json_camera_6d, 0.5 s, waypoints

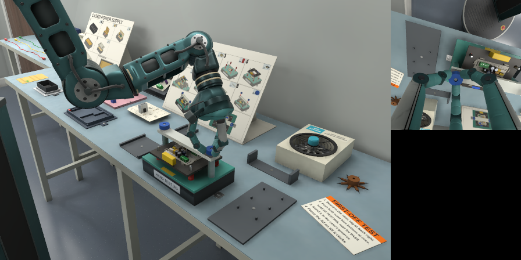R 39 45 847, 1 89 46, -46 -40 79, 22, tips 0 -18 151, 16 9 152, -18 11 152. Base. Camera 567, -1 -89 -46
{"arm": {"position": [0.039, 0.045, 0.847], "rotation": [-0.886, 0.218, -0.410, -0.464, -0.403, 0.789], "gripper": 0.022, "thumb": [0.000, -0.018, 0.151], "index": [0.016, 0.009, 0.152], "middle": [-0.018, 0.011, 0.152]}, "base": [0.000, 0.000, 0.000]}

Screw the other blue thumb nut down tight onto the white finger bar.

{"arm": {"position": [0.041, 0.042, 0.847], "rotation": [-0.892, 0.215, -0.398, -0.452, -0.407, 0.794], "gripper": 0.025, "thumb": [0.000, -0.019, 0.151], "index": [0.017, 0.010, 0.152], "middle": [-0.020, 0.011, 0.152]}, "base": [0.000, 0.000, 0.000]}
